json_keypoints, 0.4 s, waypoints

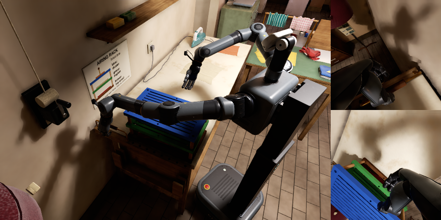R 486 110 1100, -35 91 -21, 17 -16 -97, 40, tips 17 18 124, 26 75 125, 6 75 124, -15 75 121. L 629 610 956, 44 -45 -78, 29 -74 60, 46, tips 17 -15 124, 26 -78 125, 6 -78 125, -15 -78 121. Base. Camera -228 912 1885, 54 -48 -69, -66 -75 0
{"right": {"points": [528.5, 1.1, 1125.2, 480.7, 115.2, 1129.5, 491.2, 105.8, 1070.7], "thumb": [17.0, 18.1, 123.9], "index": [26.1, 75.3, 124.8], "middle": [5.6, 74.8, 124.4], "ring": [-15.1, 75.2, 120.8]}, "left": {"points": [576.5, 664.2, 1049.5, 638.5, 585.2, 975.9, 619.1, 634.3, 936.4], "thumb": [16.7, -15.4, 123.6], "index": [26.3, -77.6, 124.9], "middle": [5.6, -78.0, 125.2], "ring": [-15.3, -77.7, 121.1]}, "base": [0.0, 0.0, 0.000]}

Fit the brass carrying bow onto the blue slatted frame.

{"right": {"thumb": [17.0, 18.2, 124.0], "index": [26.2, 75.6, 124.8], "middle": [5.6, 74.9, 124.3], "ring": [-15.2, 74.6, 120.8]}, "left": {"points": [591.2, 649.1, 1022.1, 653.2, 570.3, 948.5, 633.9, 619.2, 909.2], "thumb": [16.8, -15.2, 123.6], "index": [26.1, -77.7, 124.9], "ring": [-15.1, -77.9, 121.1]}}
